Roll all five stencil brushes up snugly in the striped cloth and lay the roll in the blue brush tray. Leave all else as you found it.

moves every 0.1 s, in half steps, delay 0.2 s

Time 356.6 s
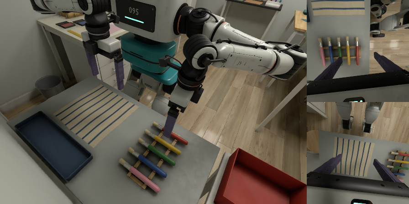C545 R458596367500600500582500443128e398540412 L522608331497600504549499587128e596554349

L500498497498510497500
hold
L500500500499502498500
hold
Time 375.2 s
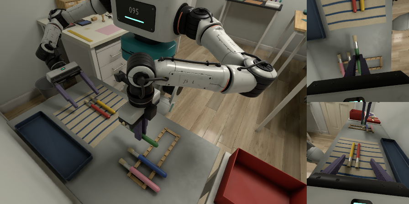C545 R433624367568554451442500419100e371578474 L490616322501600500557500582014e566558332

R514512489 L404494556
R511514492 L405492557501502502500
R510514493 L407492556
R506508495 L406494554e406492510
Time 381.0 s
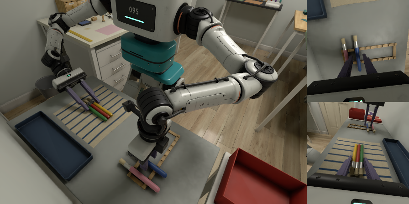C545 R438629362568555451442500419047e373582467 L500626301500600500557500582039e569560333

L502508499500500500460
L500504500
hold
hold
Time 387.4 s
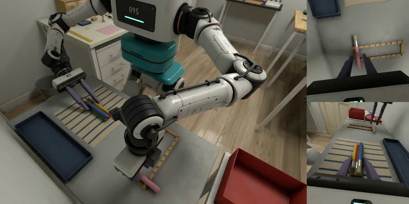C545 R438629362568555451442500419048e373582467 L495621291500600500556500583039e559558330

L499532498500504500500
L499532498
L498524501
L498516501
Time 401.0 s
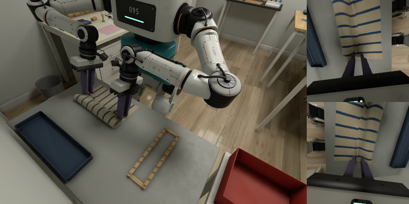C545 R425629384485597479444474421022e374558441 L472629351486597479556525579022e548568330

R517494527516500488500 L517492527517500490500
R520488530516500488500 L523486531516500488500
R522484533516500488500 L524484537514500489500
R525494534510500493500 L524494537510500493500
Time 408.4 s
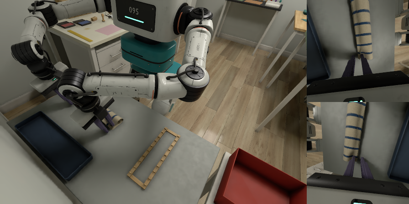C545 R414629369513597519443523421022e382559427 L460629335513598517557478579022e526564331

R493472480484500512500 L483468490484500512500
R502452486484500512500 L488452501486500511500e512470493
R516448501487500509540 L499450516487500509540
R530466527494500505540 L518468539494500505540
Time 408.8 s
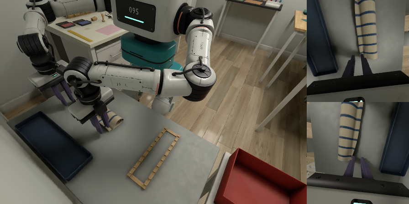C545 R412625364503600505442506419022e380556430 L457624332503600504559494581022e529562330

R540488548498500501540 L532490553498500501540
R542500556500500500540 L540502558502500499540
R543506558500500500521 L542506556502500499540
R538508552 L538506552502500499531
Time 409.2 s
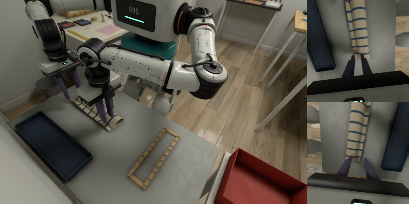C545 R419618371500600500442500419058e378552433 L461619341500600499559501581026e534559329

R528506539 L528506539
R513504521 L514504519
hold
R500500500
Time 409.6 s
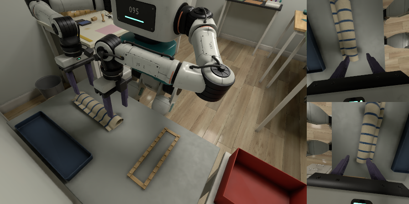C545 R426620381499600499442499419068e376553437 L468620351500600499559501581068e540561328

hold
hold
hold
R498512494 L494510495
R493522488e502502496 L489522488
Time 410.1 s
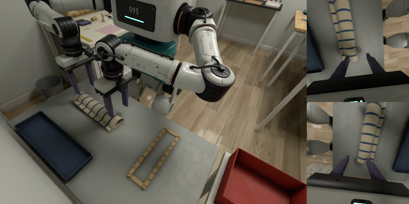C545 R426620381500600500442500419068e376553437 L469620351500600500559500581068e540561328

R487522482 L487522482
R485516479 L486516478
R487520482 L486518481
R489524486 L489524486e498506501
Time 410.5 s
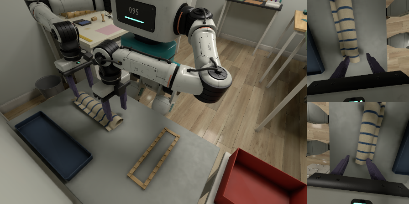C545 R424623379500600500442500419068e376554436 L467624349501600500559500581068e539563329

R493526490 L494528492e503504500
R496526495 L498528497
R500520500 L499518498
R500510500 L499508498
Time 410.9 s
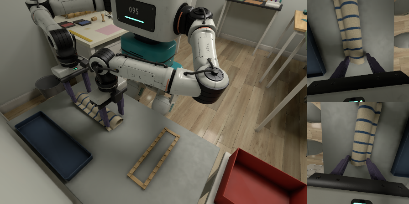C545 R422628375500600500442500419068e377556435 L464629345500600500559500581068e538564329

hold
hold
R500500500500500500460 L500500500500498500460
R500500500500500500460 L500500500500498500460
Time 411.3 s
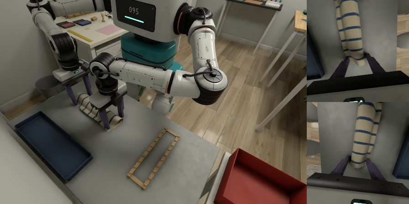C545 R422631375500600500442500419068e377557435 L464631345500600500559500581068e538565329

R500500500500500500460 L500500500500500500460
hold
L500502500500500500460
R500500500500500500460 L500502500500500500490
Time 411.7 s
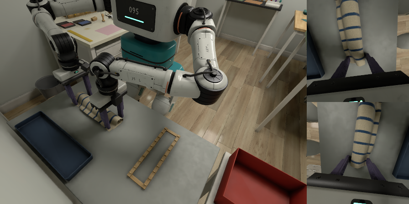C545 R422631375500600500442500419068e377557435 L464631345500600500558500581053e538565329

R500500500500500500490 L500500500500500500490
R500500500500500500490 L500500500500500500490
R500500500500500500492 L500500500500500500491
R500500500500500500495 L500502500500500500493
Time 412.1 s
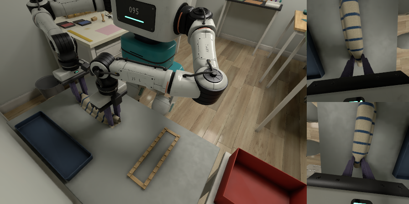C545 R422631375500600500442500419016e377557435 L464631345500600500558500581018e538565329

R500500500500500500493 L500502500500500500491
L500500500500500500495
R500502500502500499495
hold
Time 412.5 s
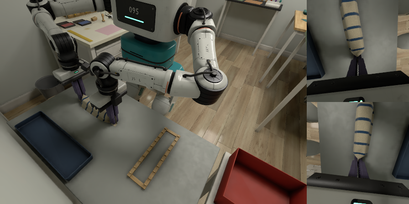C545 R422631375500600500442500419005e377557435 L464631345500600500558500581005e538565329

R500500500
hold
hold
hold
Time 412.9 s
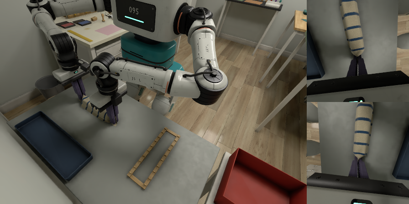C545 R422631375500600500442501419004e377558435 L464631345500600500558500581004e538565329

L502500499500500500490
hold
hold
hold
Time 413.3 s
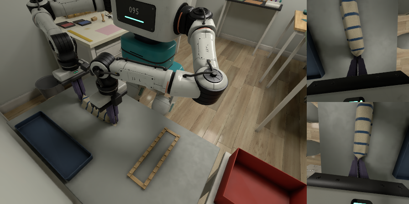C545 R422631375500600500442500419004e377558435 L464631345500600500558500581004e538565329

R500486500 L500488500
R500472500 L498472501
R502460499 L498458504
R503452498 L498452501
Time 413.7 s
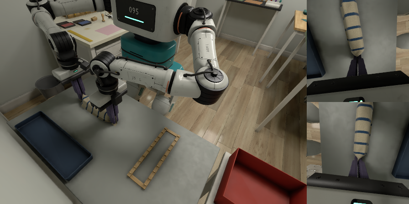C545 R422629375500600500442500419004e377557435 L464629345500600500558500581004e538565329

R501448494 L496450498
R496452488498500501500 L492452493
R484464472495500504500 L481464477495500504500
R472478456490500507500 L469478458490500507500
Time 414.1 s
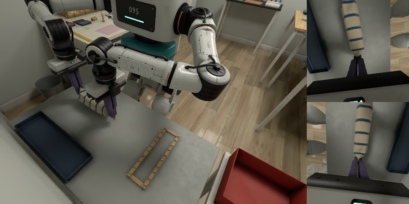C545 R422618374500600500442500419004e377552435 L463619345500600500558500581004e537560329

R463490443486500511500 L461490444487500509500
R458498436486500511500 L458498436486500511500
R456502433486500511500 L457502432484500512500
R456504433484498512500 L456502433484498512500e488494501
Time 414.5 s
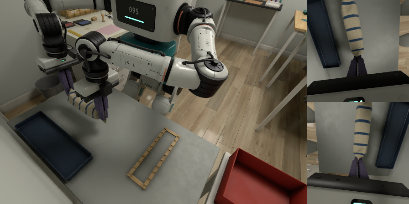C545 R416614364494600492442491419004e378549432 L456614335495600492558509581004e534557328

R456502433483498510500 L455502436484498512500e488494501
R456502433483500510500 L456502433484500512500e484498502
R456502433484500512500 L456502433484500512500
R458502436484500512500 L457502435484500512500
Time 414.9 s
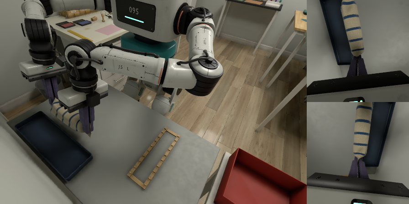C545 R405615349487597482444477421004e380549429 L446615320487597481556523580004e531556329

R464510444484500509500 L464510444486500511500
R471520454488498507500 L471518457489500508500
R480530470 L481530471
R491538484 L489540486497500502500
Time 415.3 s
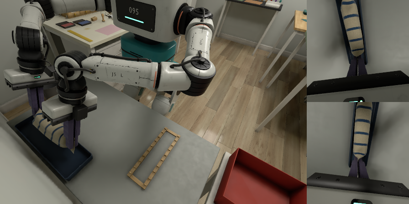C545 R397617336480594471446465424004e383551425 L438617307480594471554535576004e527558330

R495538494498500501500 L495538494
R495530496 L496532495
R499526498 L498524497
R500520500 L499520498
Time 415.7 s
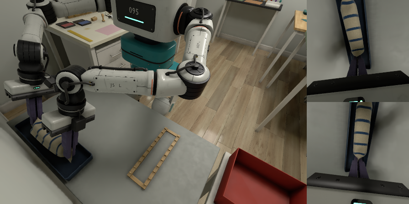C545 R394624332478593470447463424004e385555424 L436625304479593469554537576004e525562331

R500510500 L500510500
hold
hold
hold
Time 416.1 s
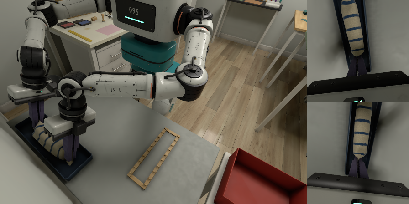C545 R394628332479593469447463424004e385557424 L435628303478593469554537576004e525564331

R500500500500500500514 L500500500500498500514
hold
hold
hold
R500500500500500500512 L500500500500502500512
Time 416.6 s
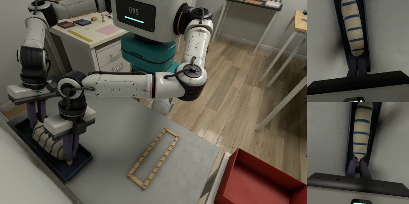C545 R394628332479593470447463424018e385557424 L435628303479593469553537576010e525564331

R500494500 L500494500
R501486502 L501486502
R505472506 L505472506
R508458511 L509460513
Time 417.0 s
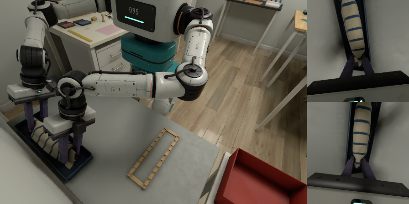C545 R394627332479593470447463424030e385557424 L435627304478593469554537576030e525563331

R511450514 L512452516e512472493
R513450518500500500530 L512450516500500500530
R514442519 L514442519
R516430525 L518430524
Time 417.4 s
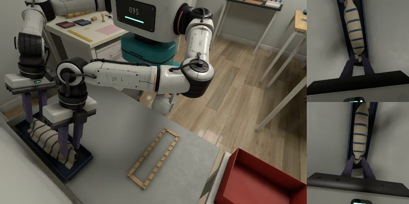C545 R396618335478593469447462424030e383553425 L437618306478593469553538576030e527559330

R520420527 L520420527
R521416529 L520416530
R517426527 L517426527
R514442522 L515442521
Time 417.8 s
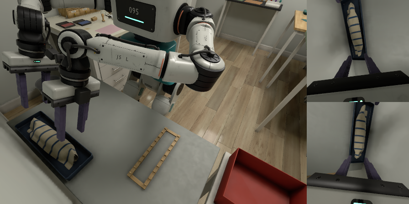C545 R400601340478592469447462424059e381545428 L441602312478592469553538576060e530553329

R508468511 L508466511
R502490503
hold
hold
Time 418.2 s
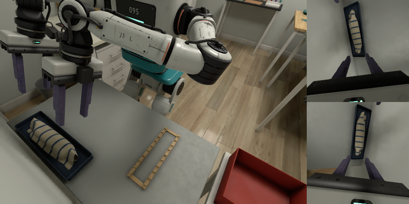C545 R403591344478593469447462424060e381539430 L444591316478593469553538576060e531547329

hold
hold
hold
hold
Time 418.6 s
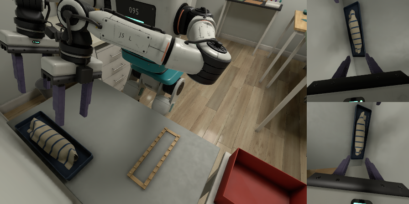C545 R403591344478593469447462424060e381539430 L444591316478593469553538576060e531547329

hold
hold
hold
hold
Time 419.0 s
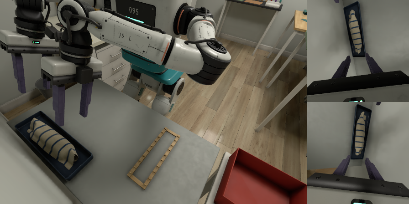C545 R403591344478593469447462424060e381539430 L444591316478593469553538576060e531547329

done
